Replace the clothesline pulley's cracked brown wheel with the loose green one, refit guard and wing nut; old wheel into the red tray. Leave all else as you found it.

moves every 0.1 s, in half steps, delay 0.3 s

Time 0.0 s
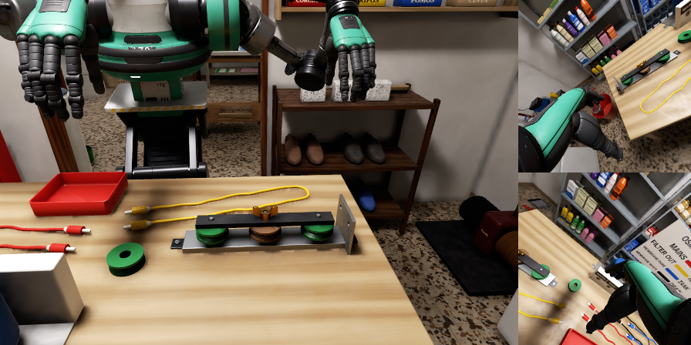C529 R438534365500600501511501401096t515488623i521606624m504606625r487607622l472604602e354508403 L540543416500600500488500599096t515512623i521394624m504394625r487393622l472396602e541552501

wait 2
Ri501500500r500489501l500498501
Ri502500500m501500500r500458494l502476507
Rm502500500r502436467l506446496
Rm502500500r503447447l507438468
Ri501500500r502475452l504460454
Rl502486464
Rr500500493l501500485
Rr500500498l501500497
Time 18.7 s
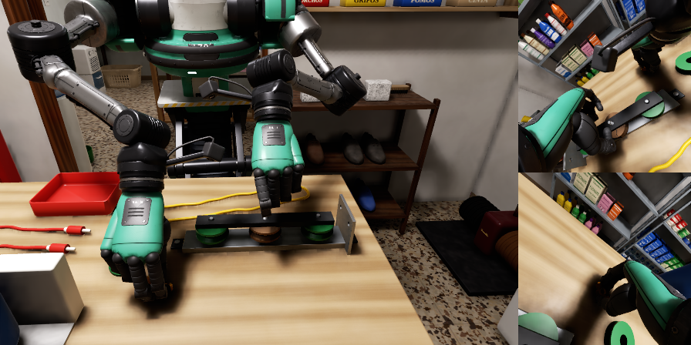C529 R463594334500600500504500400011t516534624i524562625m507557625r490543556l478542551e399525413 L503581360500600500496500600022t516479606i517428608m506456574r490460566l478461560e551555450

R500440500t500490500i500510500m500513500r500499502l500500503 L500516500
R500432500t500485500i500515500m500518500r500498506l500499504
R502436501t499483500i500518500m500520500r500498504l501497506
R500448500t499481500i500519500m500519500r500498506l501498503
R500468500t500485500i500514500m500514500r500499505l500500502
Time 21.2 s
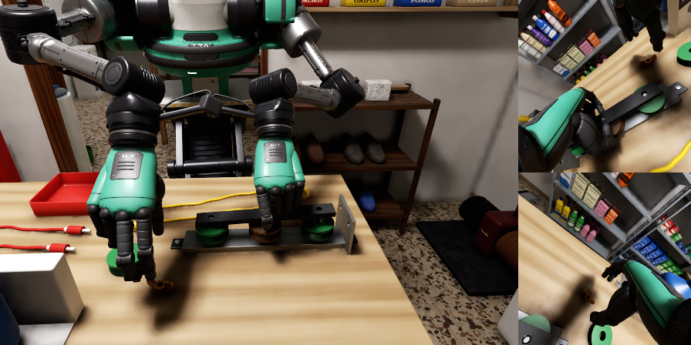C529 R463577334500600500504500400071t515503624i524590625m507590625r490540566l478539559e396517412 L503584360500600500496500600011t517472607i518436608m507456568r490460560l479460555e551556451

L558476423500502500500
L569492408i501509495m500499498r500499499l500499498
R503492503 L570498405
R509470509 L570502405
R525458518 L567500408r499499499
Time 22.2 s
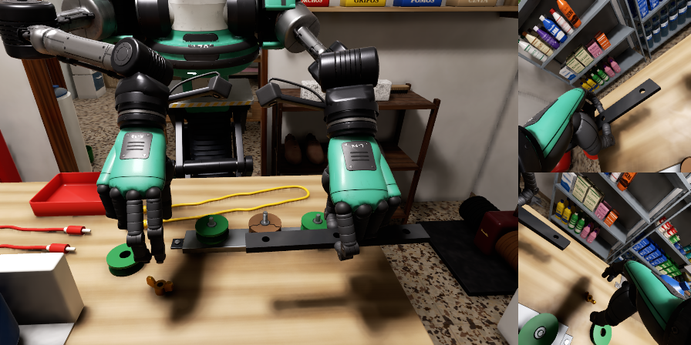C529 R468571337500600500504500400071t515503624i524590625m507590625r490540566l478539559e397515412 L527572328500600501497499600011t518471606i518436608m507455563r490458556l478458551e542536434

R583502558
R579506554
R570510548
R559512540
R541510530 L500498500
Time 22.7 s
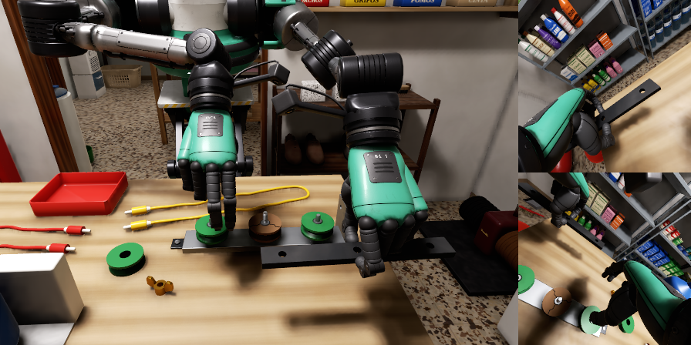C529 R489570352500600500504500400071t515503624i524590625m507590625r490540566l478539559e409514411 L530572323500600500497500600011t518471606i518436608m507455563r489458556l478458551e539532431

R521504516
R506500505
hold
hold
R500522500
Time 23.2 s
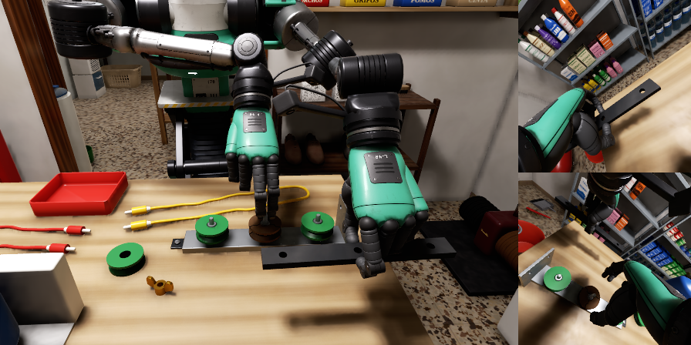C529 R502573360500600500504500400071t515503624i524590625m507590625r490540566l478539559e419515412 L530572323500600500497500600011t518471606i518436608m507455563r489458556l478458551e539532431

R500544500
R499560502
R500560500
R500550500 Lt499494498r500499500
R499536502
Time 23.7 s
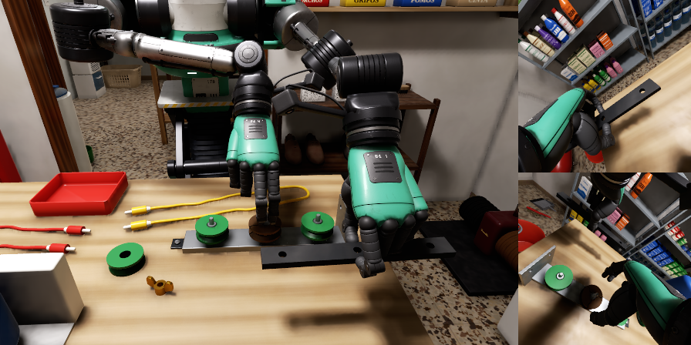C529 R502578360500600500504500400071t515503624i524590625m507590625r490540566l478539559e420518413 L530572323500600500497500600011t518471606i518436608m507455563r489458556l478458551e539532431

R500518500
hold
hold
hold
Rt500507500i500494500m500494500
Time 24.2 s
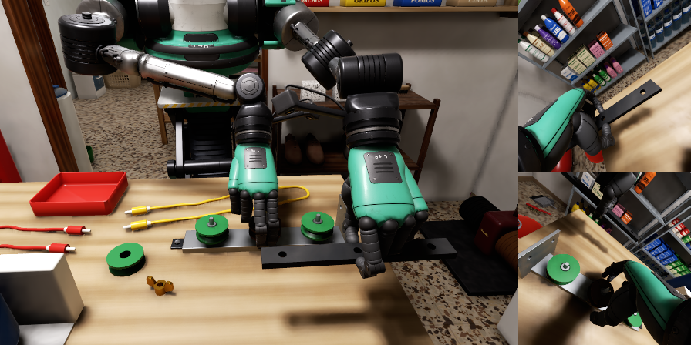C529 R502588360500600500504500400071t515503624i524590625m507590625r490540566l478539559e421522413 L530572323500600500497500600011t517472607i518436608m507455563r490457556l478458551e539532431

Rt500512500i500488500m500489500
Rt500513500i500487500m500488500
Rt500512500i500488500m500488500
Rt500501500i500499500m500499500
Rt501507500i499498500m500498499r500500498l501500499
Rt501515498i499496499m499496498r500500497l501500497
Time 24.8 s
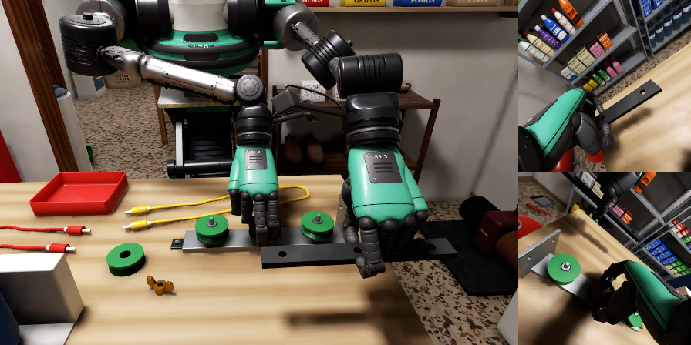C529 R502588360500600500504500400052t515513624i524580625m507581625r490540566l478539559e421522413 L530572323500600500497500600011t517472607i518436608m507455563r490457556l478458551e539532431

Rt501517498i499493499m499494498
R499490502t501518497i499490499m500491498r500500497
R499474502i499489499m500490498r500500497l501501498
R500454500l501501498
R500438500r500500497l500501498
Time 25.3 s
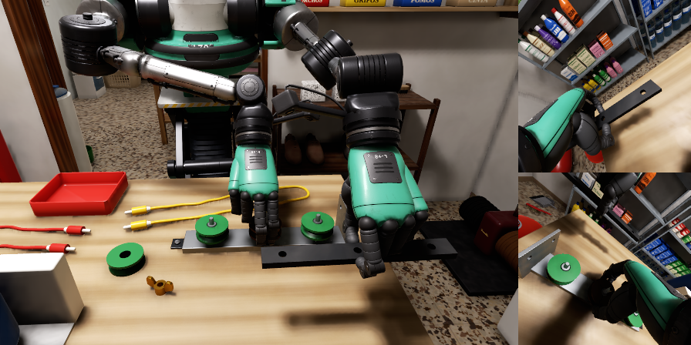C529 R502588360500600500504500400049t515515624i524579625m506579625r490540564l479539557e421522413 L530572323500600500497500600011t517472607i518436608m507455563r490457556l478458551e539532431

R484432506499496502500
R459438516499492502500t501518497m500492498r500501497l500500498
R427456526500488500500
R404480535501486498500r500501497l500501498e383494496 L497498501
R389500539502484501500
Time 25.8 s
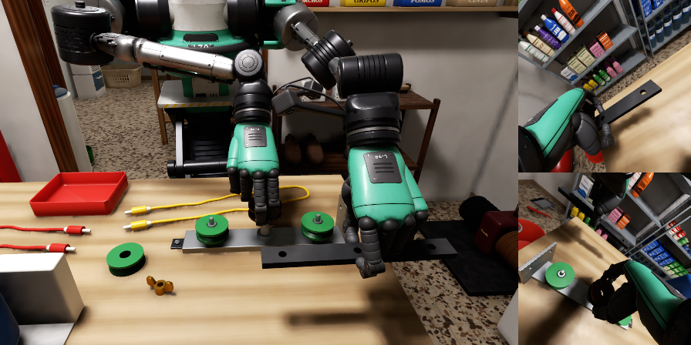C529 R501577361500600500505500400048t515515624i524578625m506578625r490540560l479540554e419517412 L530572323500600500497500600011t517472607i518436608m507455563r490457556l478458551e539532431

R387508540502482501500
R389506539502482501500t500518497r500501499l500501499
R389506541502482501500
R389506541502482501500
R387506540502482501500r499502499
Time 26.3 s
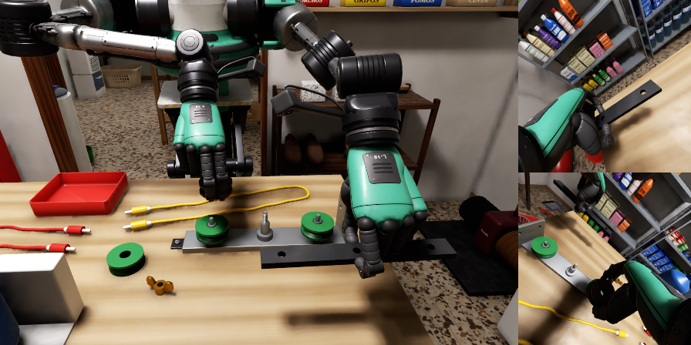C529 R479572368500600499517499401048t515515624i524578625m506578625r490541557l478541552e391514413 L530572323500600500497500600011t517472607i518436608m507455563r490457556l478458551e539533431

R389508541502482501500
R389508541500482500500
R389506541500482500500
R389504541500482500500
R389506539502484501500
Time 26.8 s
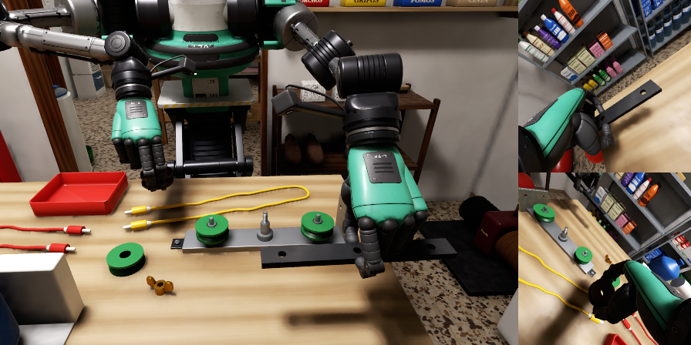C529 R451573378500600500532500405048t514515624i524578625m506578625r490543556l478542551e361514427 L530572323500600500497500600011t517472607i518436608m507455563r490457556l478458551e539533431

R389506539502484501500
R392506538502484501500
R397504536500484500500
R423504528500488500500
R460502515
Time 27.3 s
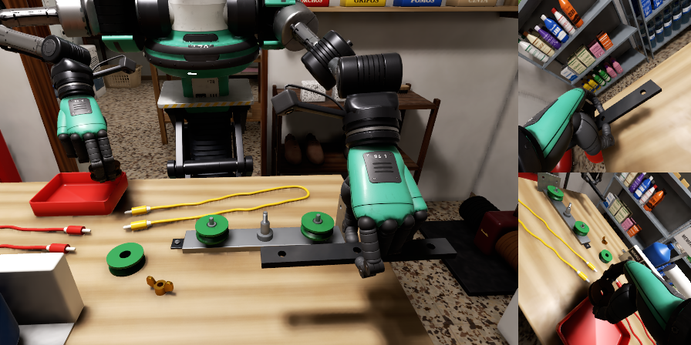C529 R423575389500600500546500411048t514515624i524578625m506578625r489543556l478542551e339514455 L530572323500600500497500600011t517472607i518436608m507455563r490457556l478458551e539533431

Lt499495498i502510494
hold
hold
R500522500499498502500
R500548500
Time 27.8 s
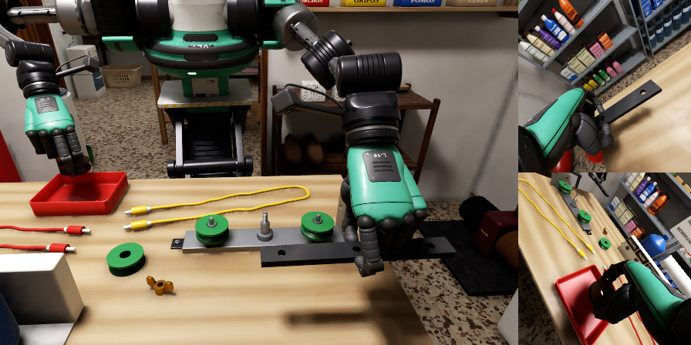C529 R407576394501600500553499415048t514515624i524578625m506578625r489543556l478542551e334513473 L530572323500600500497500600011t517472607i518436608m507455563r490457556l478458551e539533431

R502566501
R500566500
R500554500
R500538500500500500500
R500518500
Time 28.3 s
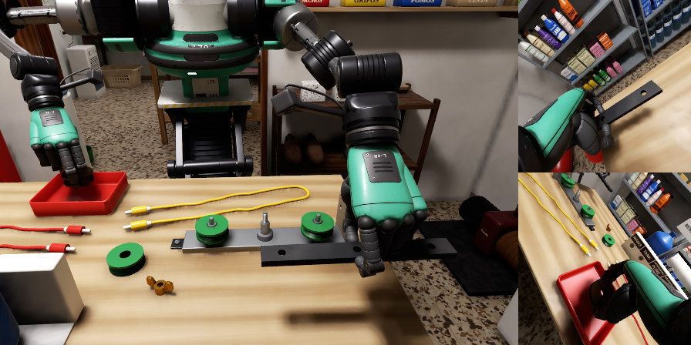C529 R408584394500600500554500416048t514515624i524578625m506578625r489543556l478542551e334514471 L530572323500600500497500600011t517472607i518436608m507455563r490457556l478458551e539533431

hold
hold
hold
Rt501509499i499495499m500496499
Rt500501500i500499500m500499500
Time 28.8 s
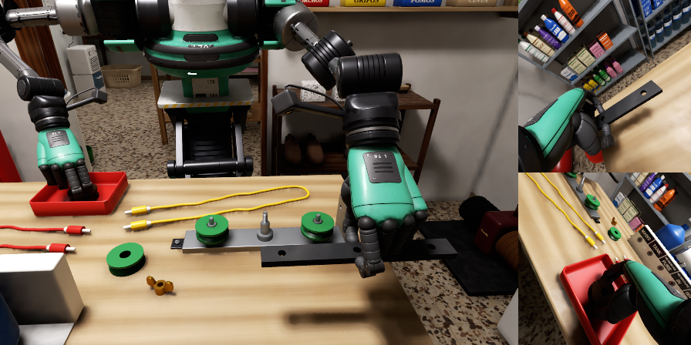C529 R408592394500600500554500416048t514515624i524578625m506578625r489543556l478542551e335515468 L530572323500600500497500600011t517472607i518436608m507455563r490457556l478458551e539533431

R500496500t500499500i500501500m500501500
R500492500t500499500i500502500m500502500
R501468503t500499500i500503500m500503500
R503444499t500498500i500503500m500503500
R514428484500504500500t500495500i500505500m500505500r500498504l501498502
R527432466500512500500r500499503l500499503
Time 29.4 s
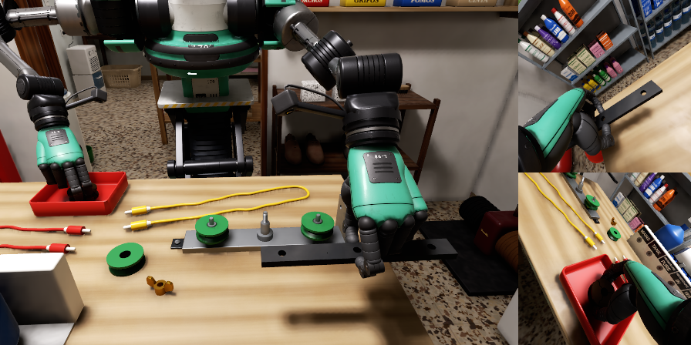C529 R407591394500600500554500416053t514513624i524580625m506580625r489543556l478542551e335515468 L530572323500600500497500600011t517472607i518436608m507455563r490457556l478458551e539533431

R548456443500518500500t501497500r500498507l501498505e524496419
R564484424502524501500r500500504l500499503e541496387
R572502412500528500500r500500504e555496376
R574506411500530500500r500500502l500500502
R572506410498530499500r500500502
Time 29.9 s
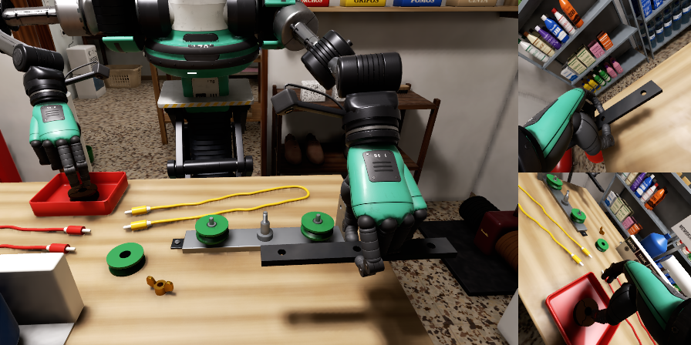C529 R414577386500600500546500411062t514508624i524585625m506585625r490541561l478540555e336514463 L530572323500600500497500600011t517472607i518436608m507455563r490457556l478458551e539533431

R573504413498528499500r500500502
R573506413498528499500r500500502l501500502
R571506414499528502500
R566506418499526502500r500499501
R558506432498522499500
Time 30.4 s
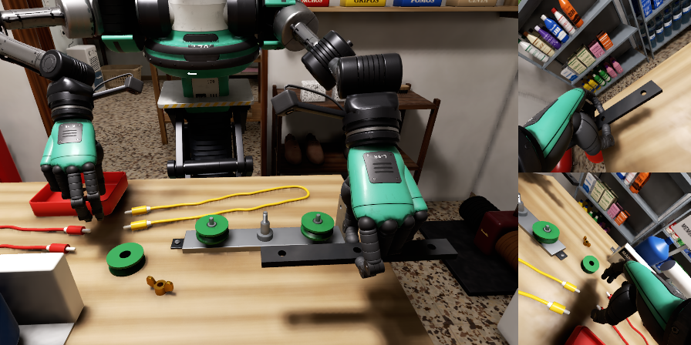C529 R434579361500600501520501402062t515508624i524586625m506585625r490541565l478540558e357514430 L530572323500600500497500600011t517472607i518436608m507455563r490457556l478458551e539533431

R535504459498514499500
Rl500499501
hold
hold
R500500500
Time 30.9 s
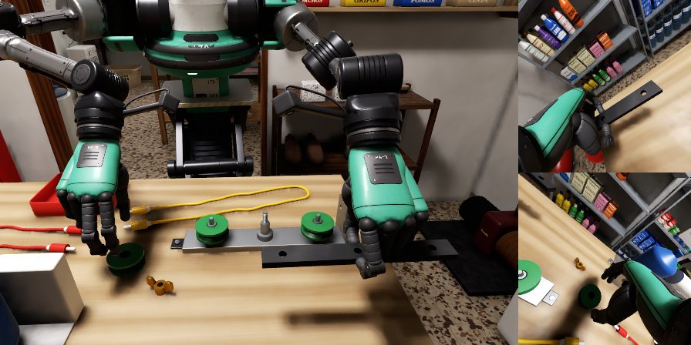C529 R446580347499600501505501400063t515508624i524586625m506585625r490540566l479540559e373516419 L530572323500600500497500600011t517472607i518436608m507455563r490457556l478458551e539533431

R502510501t500495500i500505500m500505500
R504528502
R503546503498502499500t500496500
R502552501
R500548500
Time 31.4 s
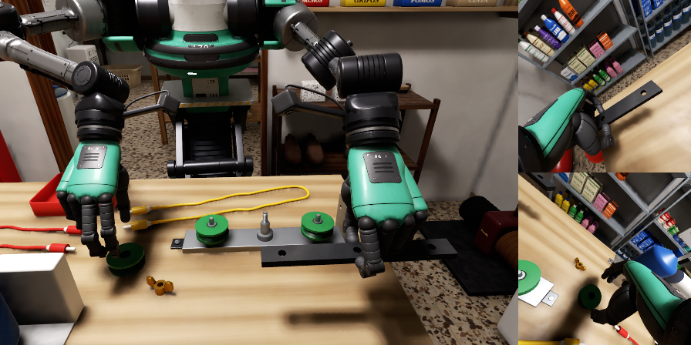C529 R446581348500600500505500400067t515506624i524588626m506588625r490540566l478539560e374516419 L530572323500600500497500600011t517472607i518436608m507455563r490457556l478458551e539533431

R500540500
R500526500
hold
R499500502
hold
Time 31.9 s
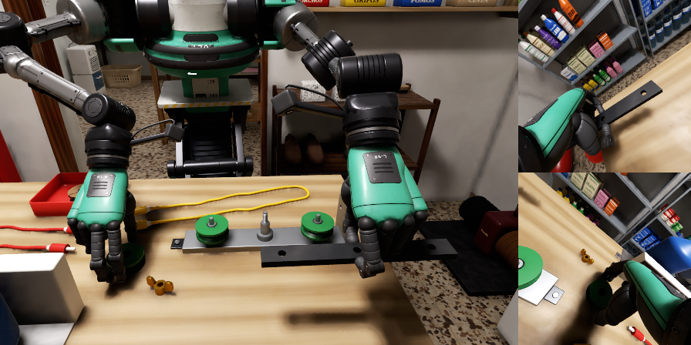C529 R446593348500600500504500400072t515503624i524590625m506590625r490540566l478539560e376521418 L530572323500600500497500600011t517472607i518436608m507455563r490457556l478458551e539533431

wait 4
R500498500
hold
hold
Rt500506500i500495500m500494500
Rt500511500i500489500m500489500
Rt500512500i500488500m500488500
Rt500511500i500488500m500488500
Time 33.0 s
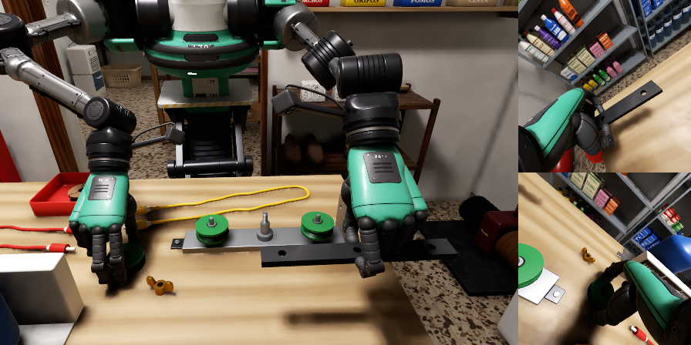C529 R446593348500600499504499400072t515503624i524590625m506590625r490540566l478539560e376522418 L530572323500600500497500600011t517472607i518436608m507455563r490457556l478458551e539533431

Rt500499500i500499500m500499500
Rt501506499i500499499m500499499r500500499l501501499
Rt501513498i499496499m500497498r500500497l501500497
Rt501518497i499493499m500494498
R500484500t501515498r500500497l501500497
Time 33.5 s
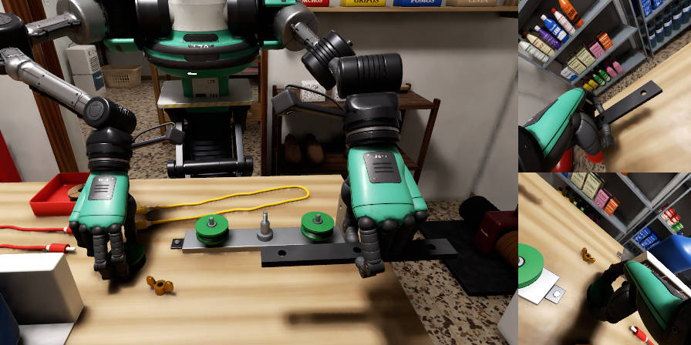C529 R446593348500600499504499400052t515512625i524579626m506578626r490540566l478539560e376522418 L530572323500600500497500600011t517472607i518436608m507455563r490457556l478458551e539533431

R500458500t501516498i499489499m500490499r500500497l501501497
R502430501
R503414503r500500497l500500498
R521416507t501518497m500492498r500501497l500500498
R548430511
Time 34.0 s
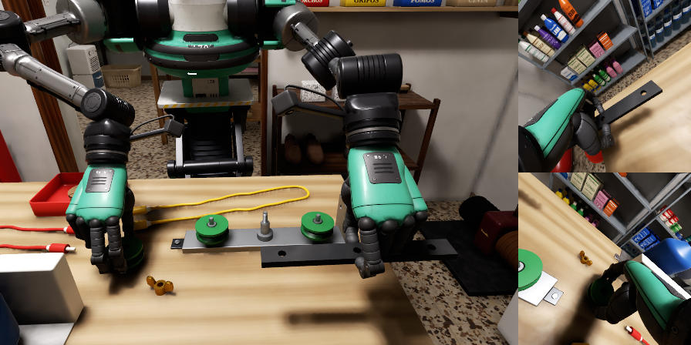C529 R446588347500600499504499400048t515515624i524579625m506578625r490540562l479540555e375520418 L530572323500600500497500600011t517472607i518436608m507455563r490457556l478458551e539533431

R579456519i499491499r500501497l500501498e552476478
R597478523
R605492524
R607498525r500501499l500501499
R608496523
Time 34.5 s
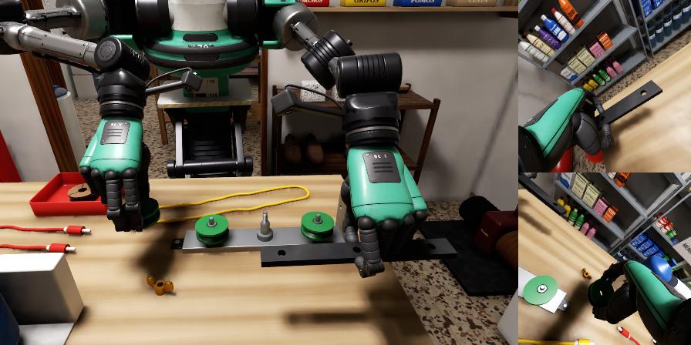C529 R457572350500600499504499400048t515515624i524578625m506577625r490541558l479540553e379513416 L530572323500600500497500600011t517472607i518436608m507455563r490457556l478458551e539532431

R607498525
R605504524r499501499l500501499
R599510524
R587516521
R571520517
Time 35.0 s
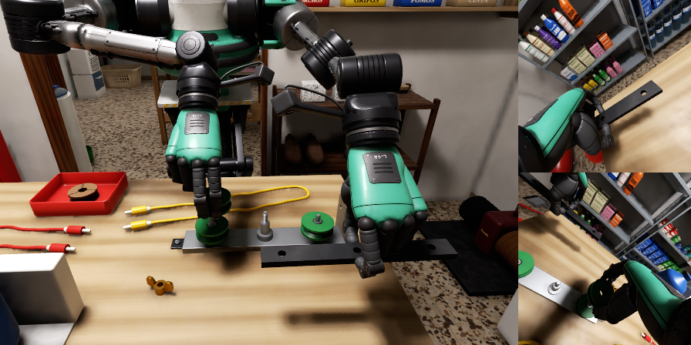C529 R484571356500600500504500400048t515515624i524579625m506577625r490542557l478541551e401513411 L530572323500600500497500600011t517472607i518436608m507455563r490457556l478458551e538532431

R548518511
R522508506
hold
hold
hold
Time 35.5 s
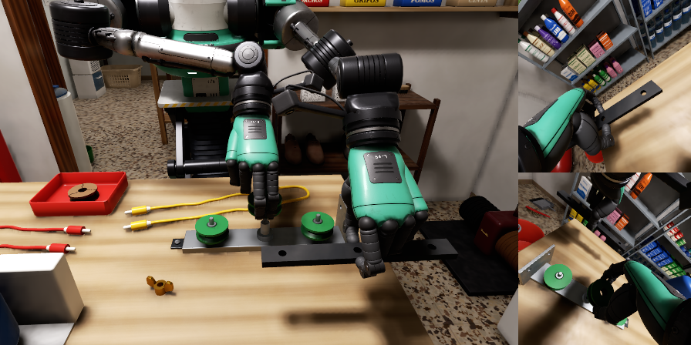C529 R502576360500600500504500400048t515515624i524579625m506577625r489543556l478542551e420516412 L530572323500600500497500600011t517472607i518436608m507455563r490457556l478458551e538532431

R498504499
R498510499
R496520498
R498526499
R499526502
